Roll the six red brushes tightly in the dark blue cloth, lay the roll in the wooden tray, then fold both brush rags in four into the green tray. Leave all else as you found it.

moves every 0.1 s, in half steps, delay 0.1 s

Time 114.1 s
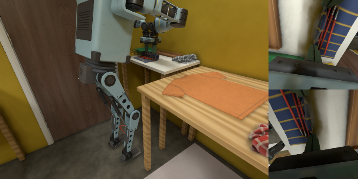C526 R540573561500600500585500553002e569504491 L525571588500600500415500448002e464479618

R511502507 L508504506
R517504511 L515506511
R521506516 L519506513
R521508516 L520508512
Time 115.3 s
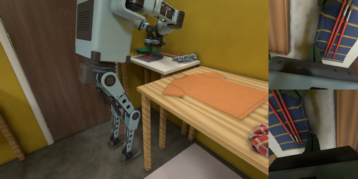C526 R553579569500600500585500553002e566506495 L536577595500600500415500448002e470485614

R513520510 L514520507e509516489
R509518508 L509518505e508514491
R507514505 L505514503e506510495
hold
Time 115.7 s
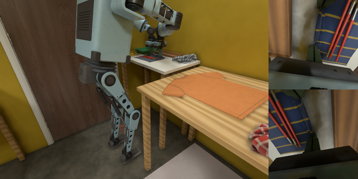C526 R555583571500600500585500553002e563508497 L538582596500600500415500448002e473489612

R502504499
L501498502
hold
hold
R500500500498500501514 L500500500500500500514
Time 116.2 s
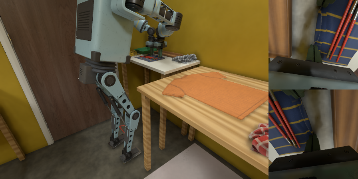C526 R556584571500600500585500553002e563508497 L538582596500600500415500448002e473489612

hold
hold
hold
L500500500
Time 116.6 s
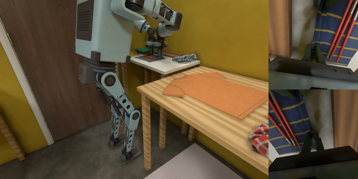C526 R556584571500600500585500553016e563508497 L538582596500600500415500448016e473489612

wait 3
R500494500 L500494500
R500486500 L500486500
R500478500 L500476500
R499472498 L499474498
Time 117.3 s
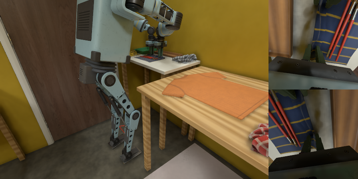C526 R555582571500600500585500553016e563508497 L538580596500600500415500448016e473488612

R491474492 L493476495
R484480487 L488480492
R484488490 L489486493
R488492492 L492490496
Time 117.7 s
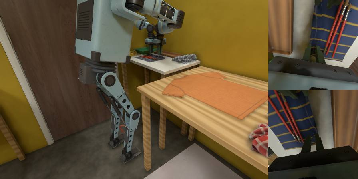C526 R553577569500600500585500553016e566505495 L537575595500600500415500448016e471485614

R493496495 L495496497
hold
L500500500
hold
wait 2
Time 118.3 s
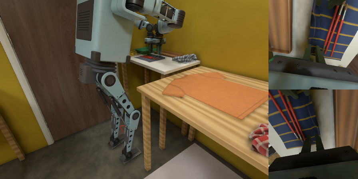C526 R552576568500600500585500553016e566505495 L536574594500600500415500448016e470484614

R500500500500500500484 L500500500500500500484
hold
hold
hold
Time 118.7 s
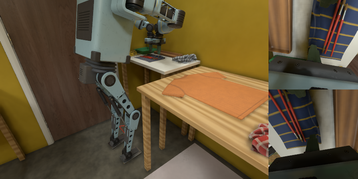C526 R552576568500600500585500553000e566505495 L536574594500600500415500448000e470484614

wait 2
R493502495e503494497 L491504495
R485506489 L481506487
R481512487 L476512484
R478518487 L474518485e492500506
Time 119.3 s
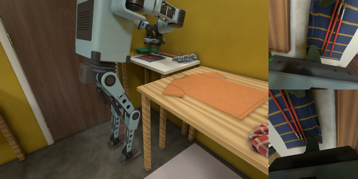C526 R550577567500600500585500553000e567505494 L534575593500600500415500448000e469484615

R488522492 L484522490e498504501
R496524498 L496522495
R503524503 L503524500
R504524502 L505524503
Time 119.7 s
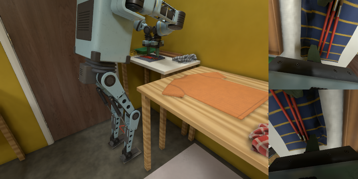C526 R548581566500600500585500553000e566507493 L530579591500600500415500448000e468485615

R511514507 L511514507
R515504511 L519504513
R519500513 L522500513
R519500513 L522500513
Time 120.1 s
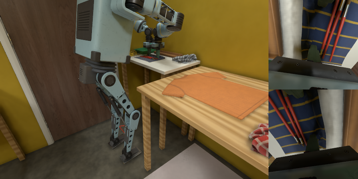C526 R550584567500600500585500553000e565509494 L533582593500600500415500448000e470488614

R519500513 L522500513
R519500513 L523500515
R519500513 L523500515
R519500513 L522500513
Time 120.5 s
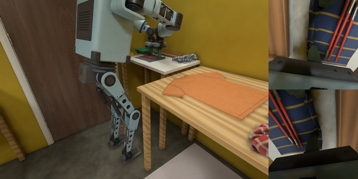C526 R554584570500600500585501553000e563509496 L538583596500600500415500448000e472490612

R519500513 L520500515
R519500513 L521500516e514502488
R519500513 L522502513e517502486
R519500513 L523500515
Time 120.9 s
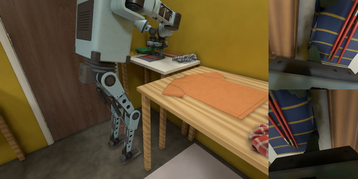C526 R558585572500600499585500553000e561508499 L542583599500600500415500448000e475491610

R517500511 L522500513
R517496511 L522496513
R512482508 L513484510
R507468505 L507470505
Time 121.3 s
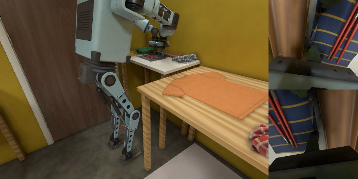C526 R562584575500600499585500553000e559507502 L547582602500600500415500448000e479492607

R503468500 L503468503
R499478498 L500476500
R500490500 L500488500
R501496502
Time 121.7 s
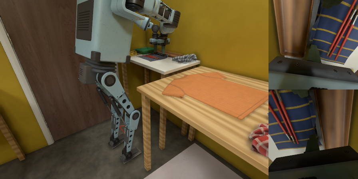C526 R563578576500600500585500553000e561505501 L548576602500600500415500448000e478490608

L500500500
hold
hold
hold
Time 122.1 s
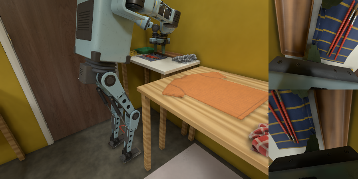C526 R563578576500600500585500553000e561505501 L548576602500600500415500448000e478489608

hold
hold
hold
hold
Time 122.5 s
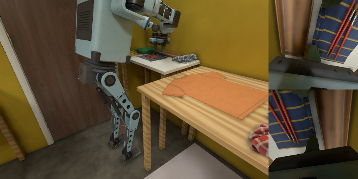C526 R563578576500600500585500553000e561505501 L548576602500600500415500448000e478489608

R500488494500500500510 L499490498500500500510
R499476490500500500518e520482486 L496476498500500500518
R501462486 L495462497
R500456482500500500507 L493456495498500501506e491468511
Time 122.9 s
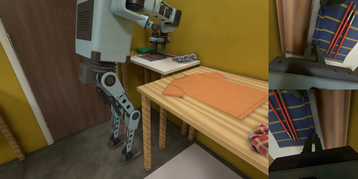C526 R563575575500600500585500553017e563503500 L548573602500600501415500448018e477488609

R501460483 L495460497e494470508
R501472489 L495472497e494480505
R500486494 L497488497
hold
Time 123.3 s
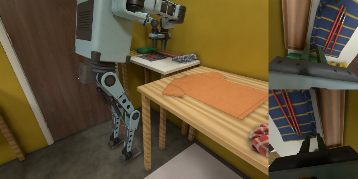C526 R563567571500600500585500553024e568499496 L546565601500600500415500448024e475482611

L500502500500500500500
hold
hold
B494501500
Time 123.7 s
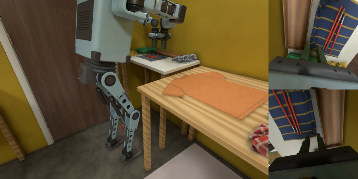C526 R563566571500600500585500553024e568498496 L546565601500600500415500447024e475481611

B484502500
B472503500
B462504501
B453505501
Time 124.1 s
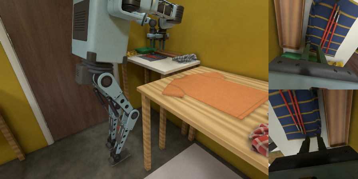C526 R554567566500600500585500553024e559498490 L537565596500600500415500447024e466481605

B445506501
B439507500
B437507500
B435507501
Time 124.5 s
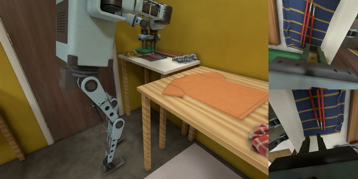C526 R535566554500600500585500553024e543498480 L518565584500600500415500447024e450482595

B436507501
B439507501
B444506501
B450505501
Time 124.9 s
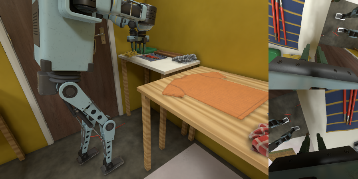C526 R511566538500600500585500553024e519498465 L494564568500600500415500447024e426481579

B459505500
B468504500
B479502500
B490501500
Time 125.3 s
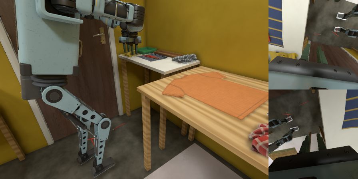C526 R496566529500600500585500553024e503498455 L479564559500600500415500447024e409481569

L504502502
hold
hold
hold
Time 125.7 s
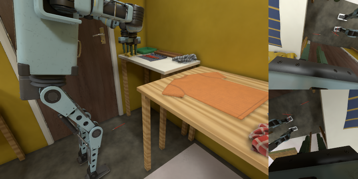C526 R496567529500600500585500553024e501498453 L479565559500600500415500447024e407481568

hold
hold
hold
hold
